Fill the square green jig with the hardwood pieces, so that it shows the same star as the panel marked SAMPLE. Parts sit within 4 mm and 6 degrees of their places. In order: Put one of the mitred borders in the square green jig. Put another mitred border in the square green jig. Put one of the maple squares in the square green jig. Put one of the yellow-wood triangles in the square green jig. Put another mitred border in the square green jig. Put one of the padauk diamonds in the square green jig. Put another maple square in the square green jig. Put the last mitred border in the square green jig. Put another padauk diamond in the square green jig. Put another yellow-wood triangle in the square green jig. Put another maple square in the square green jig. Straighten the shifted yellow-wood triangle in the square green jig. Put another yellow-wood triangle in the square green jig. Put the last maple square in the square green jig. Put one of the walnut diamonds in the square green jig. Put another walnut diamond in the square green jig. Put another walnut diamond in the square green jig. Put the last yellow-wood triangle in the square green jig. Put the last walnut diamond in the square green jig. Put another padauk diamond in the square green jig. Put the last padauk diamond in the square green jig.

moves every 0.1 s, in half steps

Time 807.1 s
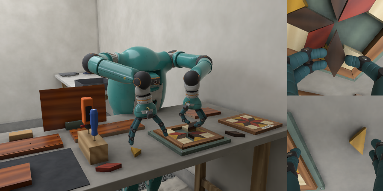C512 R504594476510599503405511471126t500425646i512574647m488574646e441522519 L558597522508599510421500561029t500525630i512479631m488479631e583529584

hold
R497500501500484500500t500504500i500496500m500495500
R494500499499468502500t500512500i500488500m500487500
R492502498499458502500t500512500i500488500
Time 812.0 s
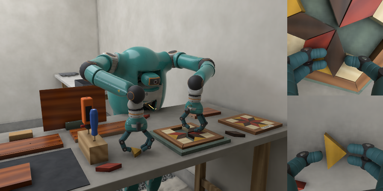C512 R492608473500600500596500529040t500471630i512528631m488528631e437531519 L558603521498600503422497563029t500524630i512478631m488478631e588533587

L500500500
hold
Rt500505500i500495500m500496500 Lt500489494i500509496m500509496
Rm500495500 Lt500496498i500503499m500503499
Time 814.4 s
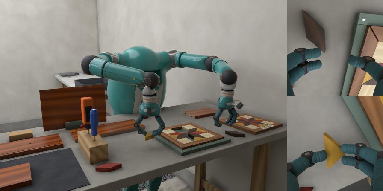C512 R508597490500600499599500487023t500478630i512517631m488518631e440524519 L597598520499600500418499443045t500531629i512470631m488470631e598531594

R573492580500556500500 L555512499499446497500
R572500582500556500500 L547514501501454498500
R573500580501558498500 L537508497501464498500
R570506581501556498500 L520506498501480498500
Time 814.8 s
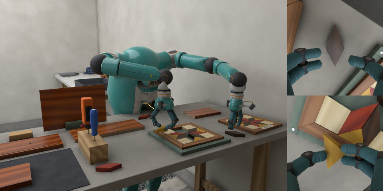C512 R521596506499600499587500452023t500478630i512517631m488518631e451524519 L607600520499600500441500419045t500531629i512470631m488470631e597533593

R568510577500554500500e565502509
R561508568500548500500e561500512
R552508560501542498500e552504511 L500500500498500499500
R541510549501534498500 L500502500
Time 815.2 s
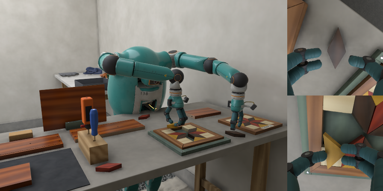C512 R537598524499600500560501420023t500478630i512517631m488518631e464525521 L608601519500600500446500416045t500531629i512470631m488470631e596533593

R530506535500526500500
R517502518500514500500
hold
R500500500
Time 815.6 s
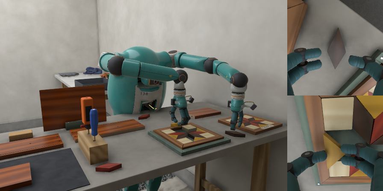C512 R541599528499600500550501413023t500478630i512517631m488518631e469526522 L608600519500600500446500416045t500531629i512470631m488470631e596533593

hold
L500502500
R499506497504500500500 L499514497500502500500
R500510496509502501500 L496526495
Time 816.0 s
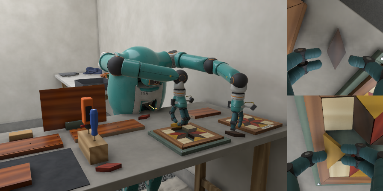C512 R541599528499600502550502413023t500478630i512517631m488518631e469526522 L608601519500600499445500416045t500531629i512470631m488470631e596534592

R499508497 L498528496500502500500
L500522500500502500500
R500506500 L500512500
R500512500 L500504500
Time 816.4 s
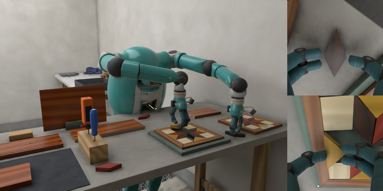C512 R541601528498600504549505413023t500478630i512517631m488518631e469527522 L608606519500600500444500417045t500531629i512470631m488470631e594537591

R500516500
R500514500
R500510500 L500500500
R500508500
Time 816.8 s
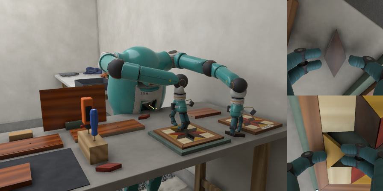C512 R541604528498600504549505413023t500478630i512517631m488518631e469529522 L608606519500600500444500417045t500531629i512470631m488470631e594537591

R498508503
R497506505
hold
hold
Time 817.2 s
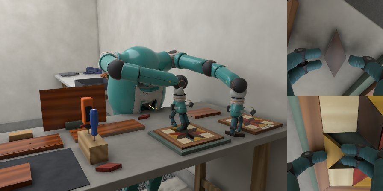C512 R540605529498600504549504413023t500478630i512517631m488518631e469530522 L608606519500600500444500417045t500531629i512470631m488470631e594536591

Rt500511494i500491496m500491496 Lt500494500i500504500m500504500
R500498500t500504498i500497499m500497499 Lt500493500i500505500m500505500
Rt500499500i500501500m500501500 Li500505500m500505500
R500496500t500498500i500502500m500502500 Li500505500m500505500
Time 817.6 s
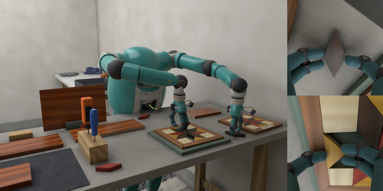C512 R540604529498600504549505413023t500478630i512518631m488518631e469530522 L608606519500600500444500417034t500525629i512474631m488474631e594537591

R500494500t500496500i500504500m500504500 Li500505500m500505500
R500492500t500493500i500508500m500508500 Lt500499500i500505500m500505500
R500486500t500491500i500512500m500512500 Lt500498500i500505500m500505500
R496480500 Lt500502500i500500499m500505500
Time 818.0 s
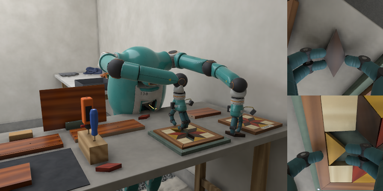C512 R540602529498600504549504413040t500470630i512527631m488527631e469529522 L608606519500600500444500417030t500525630i512477631m488478631e594536591

R477480500502492501500t500496500m500506500 Lt500497498i500504498m500503498
R456484499502480501500 Lt500492495i500507496m500507496
R432490496501470503500e440482487 Lt500490495i500507497
R413494493501462503500e421480487 L500498500t500491496m500506497
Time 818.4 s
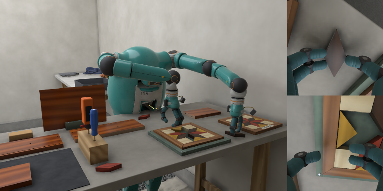C512 R528599528497600504563505423046t500467630i512531631m488531631e460526520 L608606519500600500444500417030t500525629i512478630m488479631e594536591

R398496494502458501500e408484490 L500488500t500490496i500508498m500508497
R393496495502454501500e402486496 L498476499
R391496494502454504500e403484501 L488466500i500508497
R391496494502454504500e403482508 L474462500502500501500
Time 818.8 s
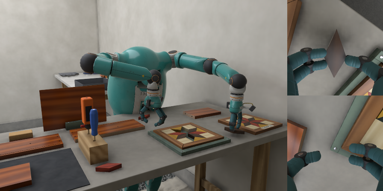C512 R505598527495600503586506449046t500467630i512531631m488531631e439522519 L606601519500600500444500417029t500525630i512478631m488479631e596534592

R391496494502452504500 L448468501502502504500
R389494493501452503500 L421478498501504506500
R389496493500454504500 L406488501504502505500
R391496494500454504500 L400488502504502505500
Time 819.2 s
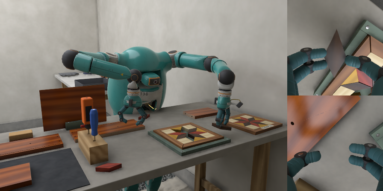C512 R480597525492600501598508483046t500467630i512531631m488531631e416518525 L588596519497600502443500418029t500525630i512478631m488479631e596530592

R390496491502454504500 L400490502503504507500
R390496488502452504500 L400492502503504507500
R392496485500452504500 L398496501503504507500
R392496480500452504500 L398500501505502508500
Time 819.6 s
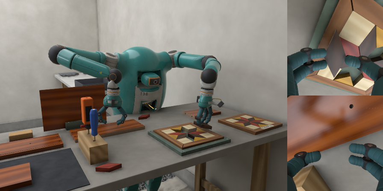C512 R456596522491600498598509519046t500467630i512531631m488531631e396512537 L566595519493600504441499420029t500525630i512478631m488479631e592530589

R393496472501454503500 L401504500505502508500
R395496464501454503500 L406504501503504507500
R399496454500452504500 L417504501
R404496446498452503500 L431504502502502504500
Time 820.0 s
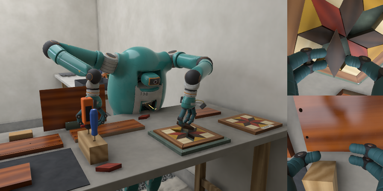C512 R436595515491599495587511548046t500467630i512531631m488531631e383506552 L548596520490599506439499421029t500525630i512478631m488479631e584531584

R411496438499452502500 L445506501502502504500
R416496430499452502500 L458504500
R424498421498452503500 L477502500501500503500
R433498414498452503500
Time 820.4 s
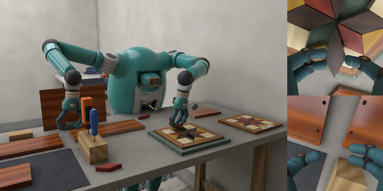C512 R416594497493599490561512578046t500467630i512531631m488531631e380504557 L539597520488599508439498421029t500525630i512478631m488479631e579532582

R443500413499452502500
R450500413499454502500
R458500420498460503500
R468498431496466502500
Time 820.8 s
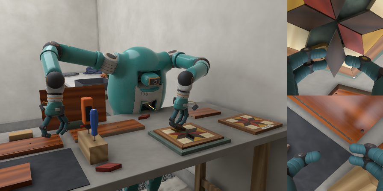C512 R406594478495599488533513593046t500467630i512531631m488531631e383508551 L539597520487599508439498421029t500525630i512478631m488479631e579532582

R477498446497474501500
R483500459499480502500e518506478
R493500477
hold
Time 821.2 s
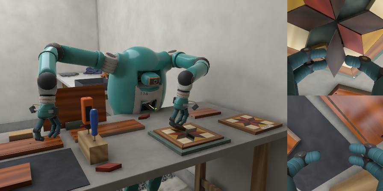C512 R403594471497599487522514597046t500467630i512531631m488531631e387510546 L539597520487599508439498421029t500525630i512478631m488479631e579532583

R497502501500500500500
hold
hold
L504504498499500494500
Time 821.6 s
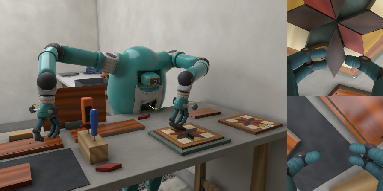C512 R403594471497599487522514597046t500467630i512531631m488531631e387510546 L539597520488599508439498421029t500525630i512478631m488479631e579532583

L507510497497498489500
L504512498
L504510498499500497500
L510510495
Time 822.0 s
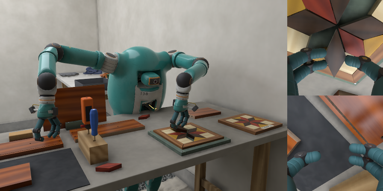C512 R403594471497599487522514597046t500467630i512531631m488531631e387510546 L541599519492599506439500421029t500525630i512478631m488479631e578532582

L514508492
L510506492
L502508497
L500510500t500489495i500510496m500509496
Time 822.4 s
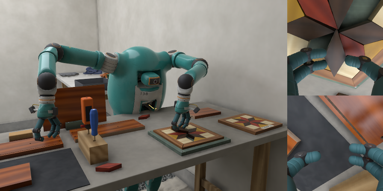C512 R403594471497599487522514597046t500467630i512531631m488531631e387510546 L542601518492599506439500421029t500525630i512478630m488479631e577533582

L498512503499500497500t500488494i500511495m500510495
L491510506491502488500t500487494
L488508509483504478500m500511494
L490504505486502484500t500486493i500512495
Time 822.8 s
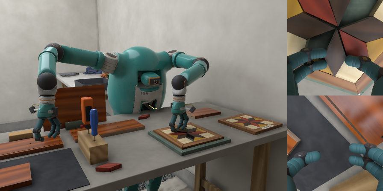C512 R403594471497599487522514597046t500467630i512531631m488531631e387510546 L540603519503600499438501422029t500525630i512478630m488479631e578532582

L496502502
hold
hold
R487496520500502500500t500498503i500505505m500505505 Lt500489495i500509496m500508496
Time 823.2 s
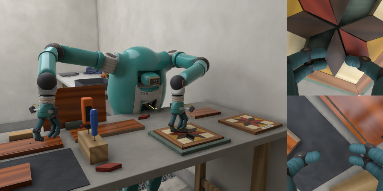C512 R403594471497599487522514597046t500467630i512531631m488531631e387510546 L540603519503600498438500422029t500525630i512478631m488479631e578532582

R474492543500504500500t500494510i500513516m500513516 L500498500t500496499i500503499m500503499
R462488559500506500500t500482515i500521515m500521515 L499496502t500501500i500499500m500499500
R459486566500508500500t500476512i500523509m500523509 L499496502t500502500i500498500m500498500
R456486571500510500500t500472506i500525502m500525502 L500496500t500504500i500496500m500496500
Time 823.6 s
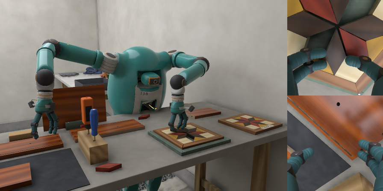C512 R394592485496599486527514595090t500447645i512554647m488554647e380505557 L540603520503600498438500422031t500526630i512477631m488478631e578531582

R453486572500510500500t500474502i500519501m500519501 L500492500t500502500m500495500
R458486564501508498500 L500484500i500498500m500497500
R465488556501506498500i500508500m500508500 L502478501t500499500
R473492544500504500500e486490545 L516482508502500501500
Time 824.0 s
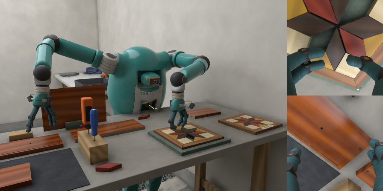C512 R386589498495599486533515593126t500426646i512572647m488572647e375499570 L541599520503600498438500422036t500528630i512475631m488475631e579530583

R479494534502504501500t500499500 L532486520
R489496517 L543488526502500504500
L545484526
R500500500 L539486524502500504500
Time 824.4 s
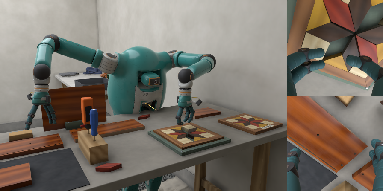C512 R384588502495599487534514593126t500425646i512574647m488574647e374498575 L550596525501600499438500422035t500527630i512475631m488475631e588528587

L529484518
L515490509
hold
hold
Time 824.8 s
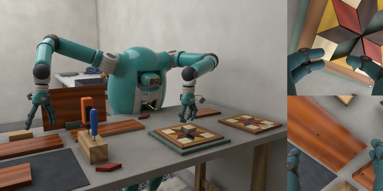C512 R384588502495599487534514593126t500425646i512574647m488574647e374498575 L552594527500600500438500422035t500527630i512475631m488475631e593526590

hold
B499499502
B498496506
B495492513
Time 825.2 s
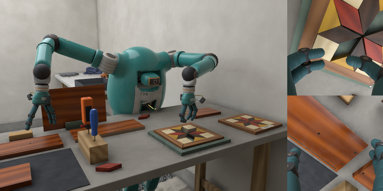C512 R384588500495599487533514593126t500425646i512574647m488574647e373498574 L553594528500600500439500421035t500527630i512475631m488475631e592526590

B493487520
B490483527
B488479533
B486476538
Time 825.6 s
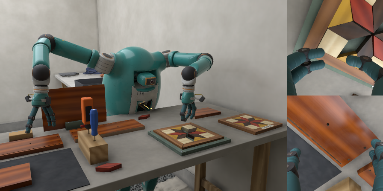C512 R387588493496599487526514596126t500425646i512574647m488574647e371498565 L553594533500600500445500417035t500527630i512475631m488475631e588526599

B485472543
B484469548
B483467552
B481465555
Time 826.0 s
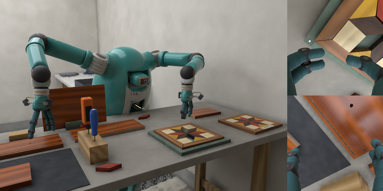C512 R396588477498599486510514599126t500425646i512574647m488574647e368498548 L553594544500600500460500409035t500527630i512475631m488475631e578526613

B480463557
B480462558
B480462559
B480462560
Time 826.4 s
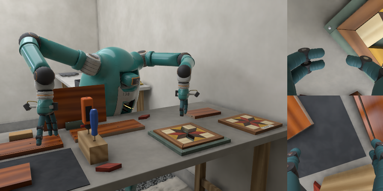C512 R406588463501599486494514599126t500425646i512574647m488574647e368498527 L550594555500600500474500403035t500527630i512475631m488475631e563526628

B481462559
B481463557
B481465555
B482467552
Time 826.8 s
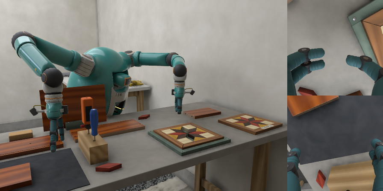C512 R422588449503599487475514596126t500425646i512574647m488574647e372498506 L546594567500600500494500400035t500527630i512475631m488475631e545526640

B484470547
B485473543
B487476538
B489479532
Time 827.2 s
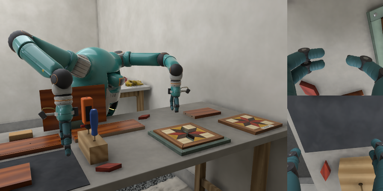C512 R433588442505599487464514592126t500425646i512574647m488574647e377498491 L542594573500600500506500400035t500527630i512475631m488475631e531526647

B491483526
B493488520
B495492513
B497496506
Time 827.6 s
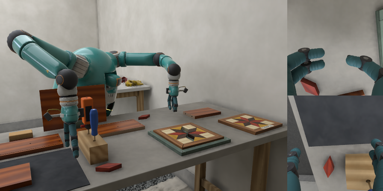C512 R439588439506599487458514590126t500425646i512574647m488574647e380498483 L540594577500600500512500401035t500527630i512475631m488475631e524526649

hold
hold
hold
hold
hold
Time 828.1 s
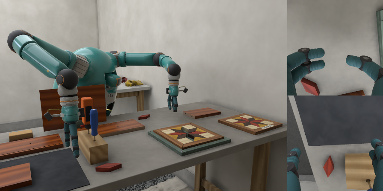C512 R440588439506599487458514590126t500425646i512574647m488574647e380498483 L540594577500600500512500401035t500527630i512475631m488475631e524526649

R502474497
R509450489
R525448471
R545460450
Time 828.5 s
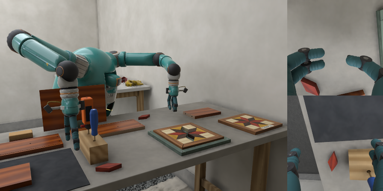C512 R442580436506599487458514589126t500425646i512574647m488574647e381498483 L540594577500600500512500401035t500527630i512475631m488475631e524526649

R565486444
R576514448
R580536474
R578548503
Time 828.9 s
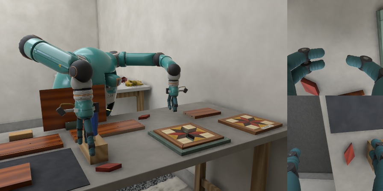C512 R458581426506599488457513590126t500425646i512574647m488574647e397504475 L540594577500600500512500401035t500527630i512475631m488475631e524526649

R568550519
R556546520
R543538517
R531528514
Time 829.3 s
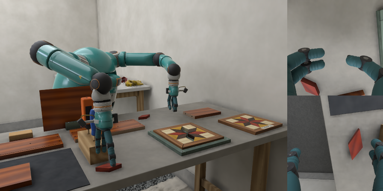C512 R471591430505599488458514590126t500425646i512574647m488574647e407509473 L540594577500600500512500401035t500527630i512475631m488475631e524526649

R518514509
R505504503
hold
hold
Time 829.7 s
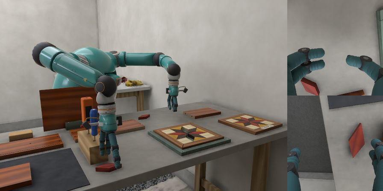C512 R473593431506599487458514590126t500425646i512574647m488574647e408510472 L540594577500600500512500401035t500527630i512475631m488475631e524526649

R499514502
R501530503
R502538504
R502536504
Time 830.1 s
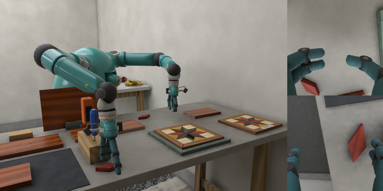C512 R473600432505599487458514590126t500425646i512574647m488574647e410512472 L540594577500600500512500401035t500527630i512475631m488475631e524526649

R502528501
R500520500
hold
R499502497
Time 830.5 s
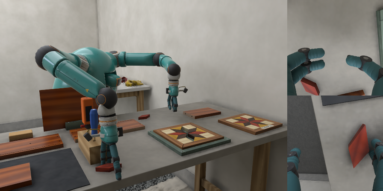C512 R473603432506599487458514590126t500425646i512574647m488574647e411513472 L540594577500600500512500401035t500527630i512475631m488475631e524526649

R504500490
R509500482
R514500473
R516500470
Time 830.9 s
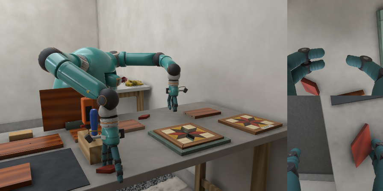C512 R475603427506599488458514590126t500425646i512574647m488574647e414515471 L540594577500600500512500401035t500527630i512475631m488475631e524526649

R515500472
R511500479
R505500489e513498501
R500496496
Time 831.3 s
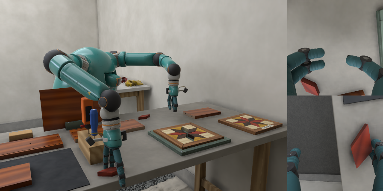C512 R477603423506599488458514590126t500425646i512574647m488574647e418517471 L540594577500600500512500401035t500527630i512475631m488475631e523526649

R500484500
R498474503
R498462503
R498462503
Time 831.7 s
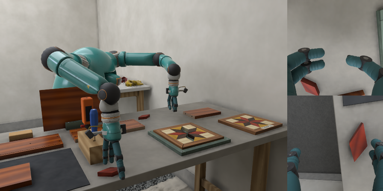C512 R477597424506599487458514590126t500425646i512574647m488574647e416514471 L540594577500600500512500401035t500527630i512475631m488475631e523526649

R499476502
hold
hold
hold
R494502517506506501500t500508500i500492500m500492500
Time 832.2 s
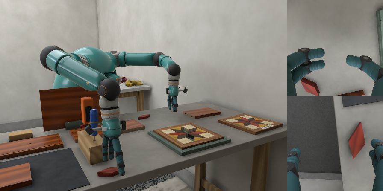C512 R477595424506599487458514590126t500425646i512574647m488574647e415513472 L540594577500600500512500401035t500527630i512475631m488475631e523526649

R486508534510510504500t500512500i500488500m500488500
R484516537511510505500m500489499
R485524533513510506500t500509499i500490499m500490499
R489526526513510506500t500507499i500490499m500489499
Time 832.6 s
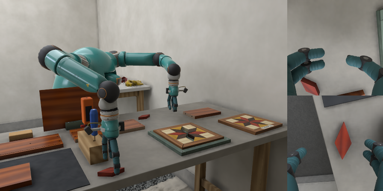C512 R474598431502600495464505593106t500437646i512561647m488561646e414513472 L540594577500600500512500401035t500527630i512475631m488475631e523526649

R493524519510508504500t500506499i500489499m500488500
R495514511t500506500i500488500m500487501
Rt500507500i500487497m500487495
Rt500508500i500487492m500488491
